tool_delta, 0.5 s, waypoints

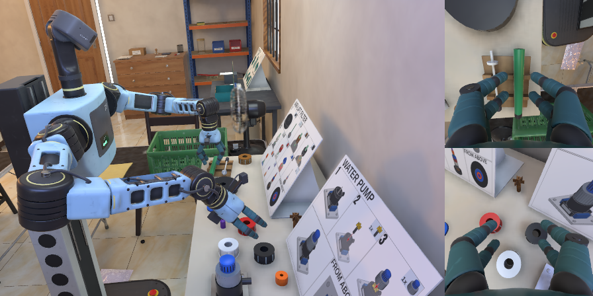R 34 553 762, 54 77 34, 53 1 -85, 67, tips 19 -42 131, 19 42 131, -19 42 131, -19 -42 131. L -81 595 1247, 0 100 0, -99 0 11, 35, tips 19 26 131, 19 -25 131, -19 -25 131, -19 25 131. Base. Camera 1451, -3 40 92, 100 7 0

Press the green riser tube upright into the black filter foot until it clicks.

R489547536480509522501t500500500i500500500m500500500r500500500 L500500500500500500499t500500499i500500500m500500500r500500500 B500500500
